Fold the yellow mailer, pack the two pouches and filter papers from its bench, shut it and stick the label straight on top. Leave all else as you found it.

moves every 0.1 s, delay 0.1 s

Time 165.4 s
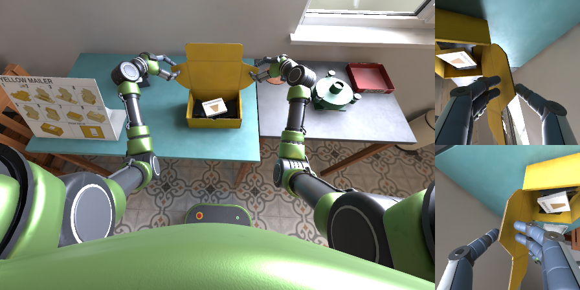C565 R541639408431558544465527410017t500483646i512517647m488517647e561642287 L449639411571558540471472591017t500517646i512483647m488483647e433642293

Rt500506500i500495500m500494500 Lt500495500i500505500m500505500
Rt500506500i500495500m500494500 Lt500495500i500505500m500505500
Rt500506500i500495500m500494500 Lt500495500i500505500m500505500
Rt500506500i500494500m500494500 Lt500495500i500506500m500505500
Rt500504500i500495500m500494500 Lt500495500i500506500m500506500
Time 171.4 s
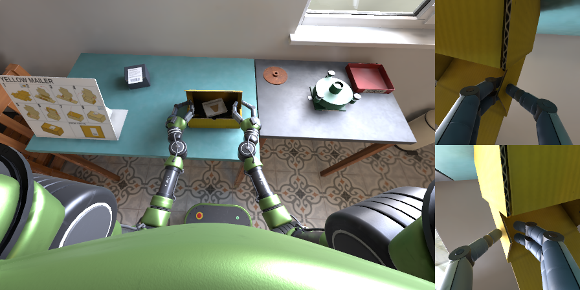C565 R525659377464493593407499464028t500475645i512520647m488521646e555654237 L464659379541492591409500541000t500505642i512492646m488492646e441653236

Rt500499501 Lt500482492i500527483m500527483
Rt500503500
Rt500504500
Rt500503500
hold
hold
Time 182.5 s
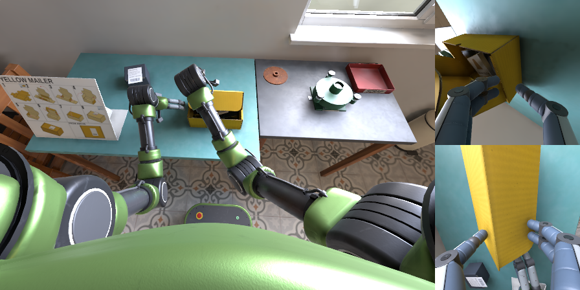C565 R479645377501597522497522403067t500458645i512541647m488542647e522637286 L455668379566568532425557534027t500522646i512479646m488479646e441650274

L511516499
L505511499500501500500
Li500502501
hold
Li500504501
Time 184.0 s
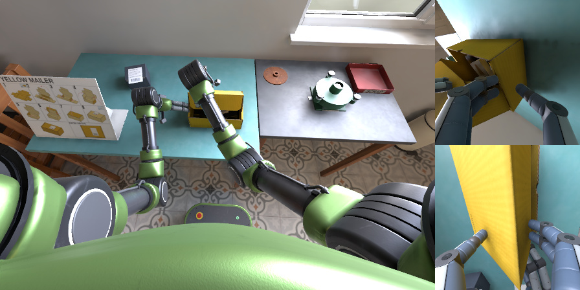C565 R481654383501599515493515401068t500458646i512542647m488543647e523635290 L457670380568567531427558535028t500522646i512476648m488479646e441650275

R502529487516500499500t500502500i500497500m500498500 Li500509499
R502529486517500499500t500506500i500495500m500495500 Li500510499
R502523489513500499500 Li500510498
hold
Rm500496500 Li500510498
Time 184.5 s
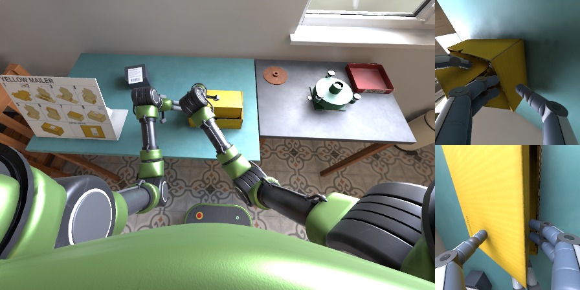C565 R480663379502594535493535407068t500458645i512542647m488543647e528643278 L457670380568567531427558535027t500522646i512477647m488479646e441650275

R502504499500500500500
Li500511498
hold
Li500512498
R502501496497500500500
R502499488492500500500 Li500512497
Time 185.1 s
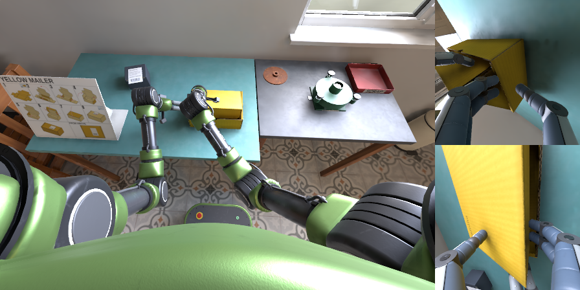C565 R480663379502594535494535407068t500457645i512542647m488543647e528643277 L457670380568567531427558535027t500522646i512477647m488479646e441650275

R502499480489500500500
R502506475490500501500t500508500m500497500 Li500513497
R501514475m500497500
R500523479498500500500t500501500i500502500m500501500 Li500513497
R500525485501500500500 Li500514497
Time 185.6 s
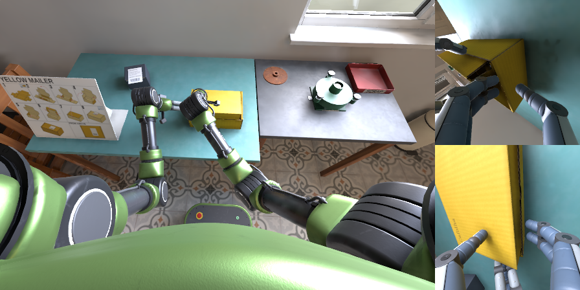C565 R480666370501596526494526404063t500459645i512538647m488540647e529645274 L457670380568567531427558535027t500522646i512477647m488479646e441650275

R500524490
R500517495
R501510498t500503501 Li500514497
hold
R501502499
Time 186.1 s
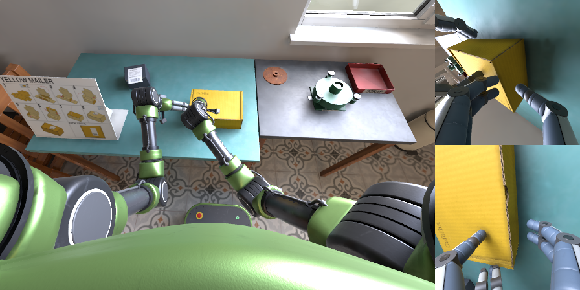C565 R480672368501596528494528404068t500456646i512541647m488541647e531646271 L457670380568567531427558535027t500522646i512478646m488479646e441650275

Rt500504500
R501500500500500500500 L501500500500500500500i500515497
Rt500505500
Rt500505500
Rt500505500 L500501500
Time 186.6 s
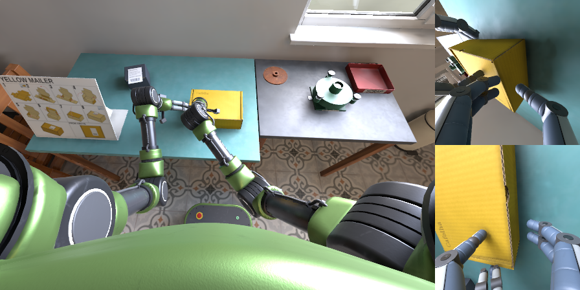C565 R480672368501596529494529404067t500457646i512541647m488541647e531646271 L457670379569566530428559535026t500522646i512480647m488479646e441650275

R500500499 Li500512497
R500501499 L500503500i500511497
R500503498499500500500 L500507499501499503500
R499505497498500500500 L500510499501499504500i500510497
Rt500504499 L500511499501499504500i500510497
hold
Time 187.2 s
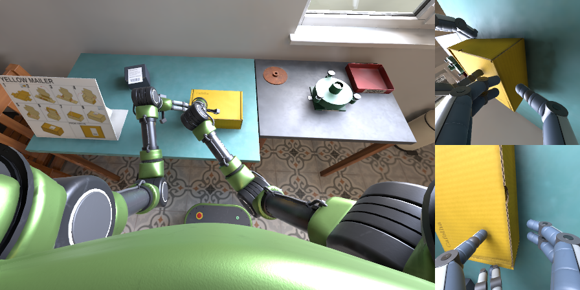C565 R480672368502596528493528404068t500456645i512541647m488541647e531647271 L457670380567567532426557536027t500522646i512478647m488479646e441650275

hold
Rt500507500
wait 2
R500501499i500499500m500499500 L501507498t500501500m500499501
R500487500i500495500m500495500 L499495498500499502500t500505499i500509497m500494500
R503472501497501502500 L494481499500498502500t500505500i500508497
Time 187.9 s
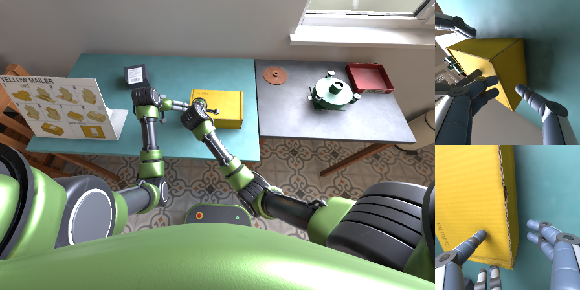C565 R480671368502596527493527404061t500460645i512539647m488539647e531646271 L457670379567567531426557535030t500525645i512479646m488477647e441650275

R511464507494507507500t500505500i500495500m500495500 L482472502500494500500i500507497
R522466512491513513500t500505500i500495500m500495500 L468469507501488497500i500498500m500498500
R533476517488521519500t500505500i500495500m500495500 L458482513500478491500i500491502
R541483522485525523500t500505500i500495500m500495500 L452496520499469487500i500490502
R545488525484529525500t500505500i500495500m500495500 L450507525499463484500i500493502
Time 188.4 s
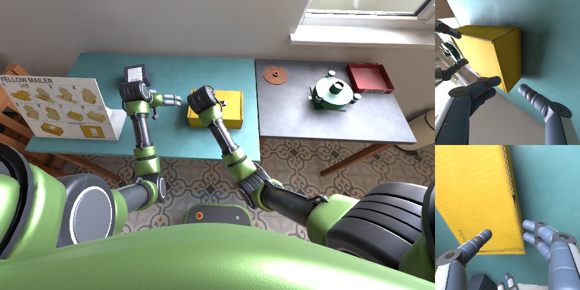C565 R489661372488598517471513405049t500467645i512532647m488533647e531643279 L445662383564563545425563519035t500527646i512477646m488473646e438649277

R547490526484530525500t500505500i500495500m500495500 L450512527499461483500i500496501
R547491525485531525500t500504500i500495500m500495500 L450513527499460483500
R547491524485531525500t500505500i500494500m500495500 L450513526499459483500
R547491524486531525500t500504500i500494500m500495500 L451513526500459484500
R547491524486531524500t500504500i500494500m500495500 L451513527500459484500
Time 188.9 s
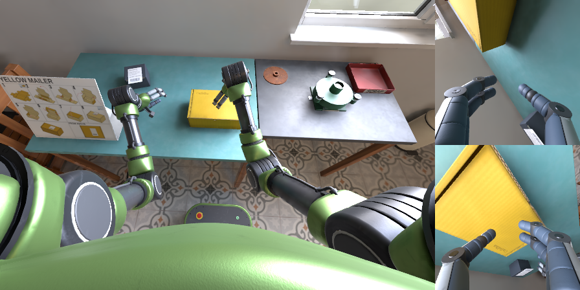C565 R506657382458590507436476427035t500473645i512525647m488526647e540639290 L423667395543550575443579480037t500527646i512474647m488473646e434648278

R547491524486531524500t500504500i500494500m500495500 L451513527501459484500
R547491524486531523500t500504500i500494500m500495500 L451512528501459484500
R547492524486531523500t500504500i500494500m500495500 L452513528501459484500
R544492522487529521500t500504500i500494500m500495500 L452512528501459484500
R532494515491521515500t500504501i500494500m500495500 L452512528501458484500
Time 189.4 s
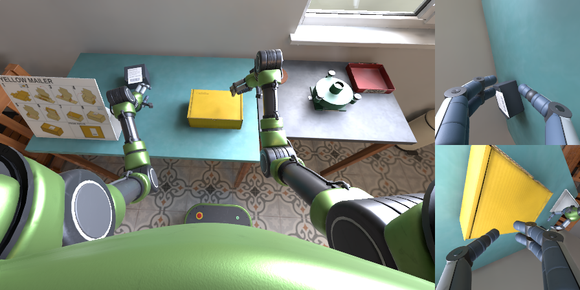C565 R526653393433573516426439470021t500479645i512516647m488518647e551635298 L400673409502544590486589457037t500527646i512474647m488473646e431646284

R518496508495512508500t500504501i500494500m500495500 L454511527502460485500
Rt500505500i500495500m500495500 L467507519502471490500
Rt500506500m500495500 L481504509501484494500
Rt500506500m500495500
Rt500504499i500497499m500497499
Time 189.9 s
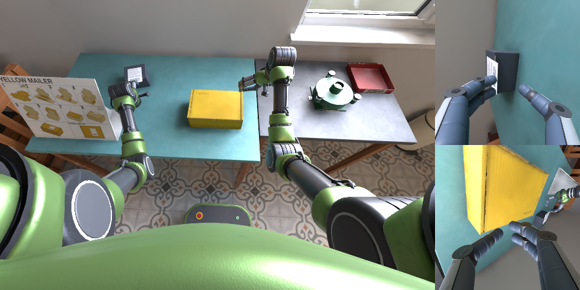C565 R529652395432570519427435477007t500487646i512510647m488511647e554634300 L389675415479543588510590458037t500527646i512474647m488473646e428642292

Rt500510495i500492496m500491496
Rt500502500i500500499m500499500
Rt500500501i500502501
Ri500504502
L501499499
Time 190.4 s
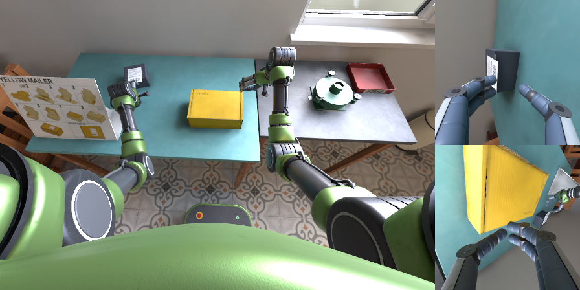C565 R529652395432570519427436477003t500489645i512509646m488509647e554634300 L389676415479543588510590458037t500527646i512474647m488473646e428641292

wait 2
L497498511t500495500i500505500m500505500
L493497523501500501500
L491496530
L492497529t500493498i500505499m500505499
L494497524501500500500t500499500i500501500m500501500
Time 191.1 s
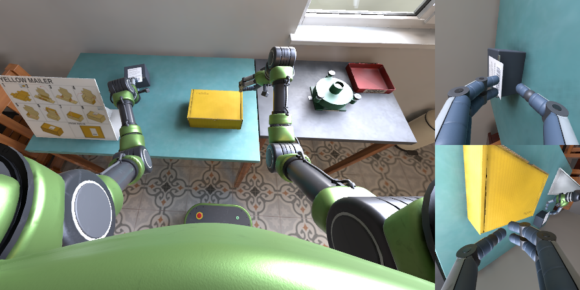C565 R529652395432570519427436477003t500489646i512509646m488509647e554634300 L387675423479543588509590458026t500522645i512479647m488478646e426636299

L495498520
L497498513
hold
Lt500501500
hold
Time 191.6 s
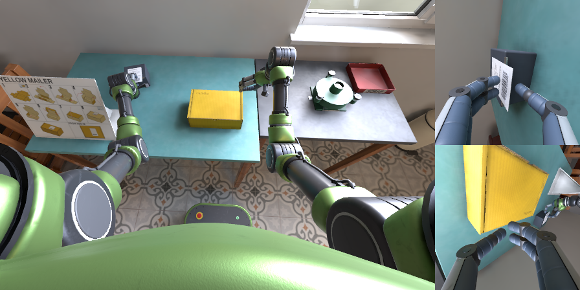C565 R529652395432570519427436476003t500489646i512509646m488509647e554634300 L385675429479542588509591459026t500522646i512479647m488479646e424632305

hold
Lt500495500i500504500m500503500
Li500505500m500504500
Lt500495500m500504500
Lt500495500i500505500m500504500
Lt500495500i500505500m500504500
Lt500495500i500505500m500504500
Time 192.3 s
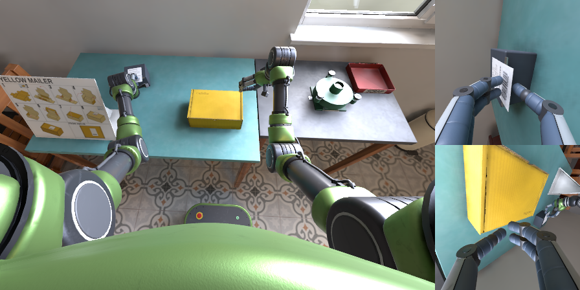C565 R529652395432570519427436476003t500489646i512509646m488509647e554634300 L385675429479542588509591459013t500515646i512485647m488484646e424632305

Lt500495500i500505500m500504500
Lt500495500i500505500m500504500
Lt500495500i500505500m500504500
Lt500495500i500505500m500504500
Lt500496500i500500499m500505500
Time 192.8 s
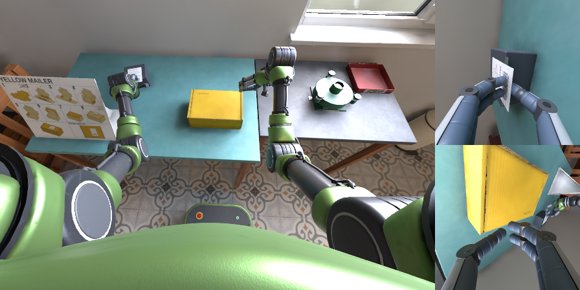C565 R529652395432570519427436476003t500489646i512509646m488509647e554634300 L385675429479542588509591459002t500509646i512491647m488489646e424632305

Li500500499m500505500
Lt500498499i500503499m500501500
Lt500494497i500507498m500503498
Lt500489494i500511496m500507496
Lt500486493i500512495m500510495
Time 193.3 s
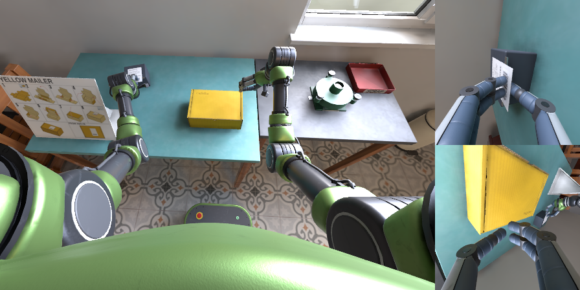C565 R529652395432570519427436476003t500489646i512509646m488509647e554634300 L385675429479542588509591459000t500507646i512491647m488491646e424632305

hold
L502497495
L503492488
L505485480i500512495
L507476472t500489495
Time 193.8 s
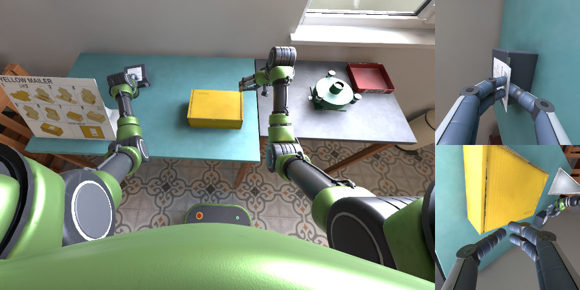C565 R529653394432571519427436477003t500489646i512509646m488509647e554634299 L386673426479542588509591459000t500504644i512491647m488491646e425634302

L507467471t500491496i500513495m500510496
L507460474i500512495
L506455477
L505449480
L504454484
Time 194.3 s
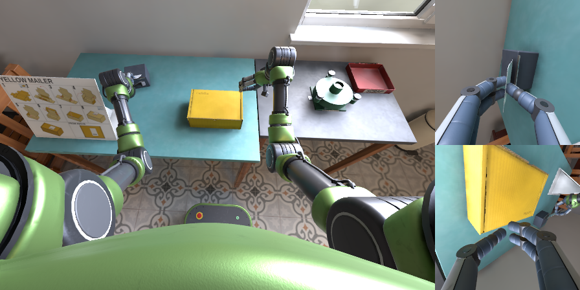C565 R529652395432570519427436477003t500489646i512509646m488509647e554634300 L388657417479542588509591459000t500504644i512492647m488492646e427639295

L503469490
hold
hold
L500498499
hold
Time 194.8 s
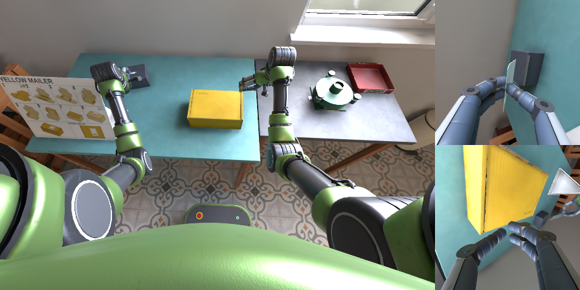C565 R529652395432570519427436476003t500489646i512509646m488509647e554634300 L389650414479542588509591459000t500504644i512492647m488492646e427639295

L500498499
hold
hold
L500498499
hold
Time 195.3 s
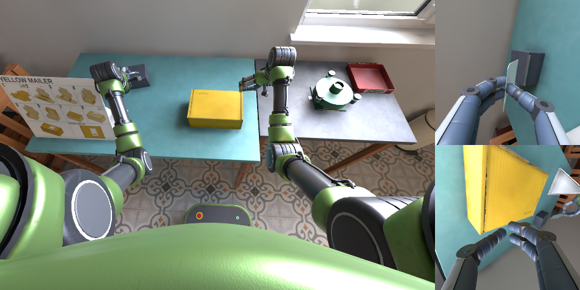C565 R529652395432570519427436476003t500489646i512509646m488509647e554634300 L389650414479542588509591459000t500504644i512492647m488492646e426639295

hold
L522498492500502500500
L543498485499504500500
L561498479499505500500
L566498477499506500500
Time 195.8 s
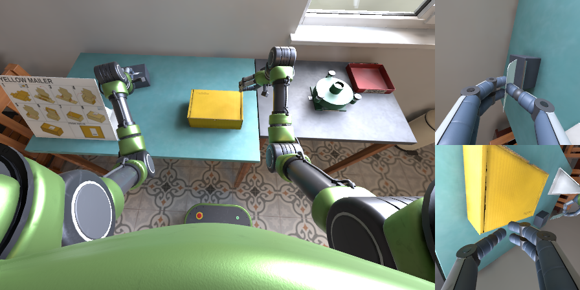C565 R529652395432570519427436477003t500489646i512509646m488509647e554634300 L399649411482543588508590458000t500504644i512492647m488492646e431642292

L567498477500506500500
L567498477500506500500
L567498477500505500500
L567498478500505500500
L567498478500505500500
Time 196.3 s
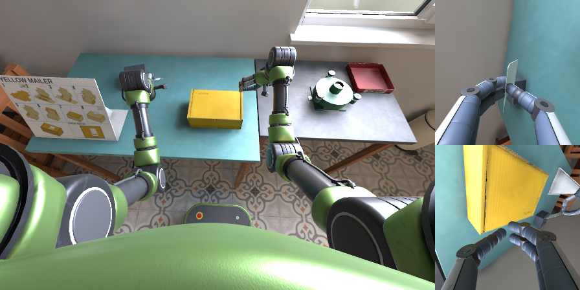C565 R529652395432570519427436476003t500489646i512509646m488509647e554634300 L426649402488543589505590457000t500504644i512492647m488492646e440647282

L567498477500506500500
L567498477500506500500t500492496m500511495
L566498477500506500500
L566498477500506500500
L566498477500505500500
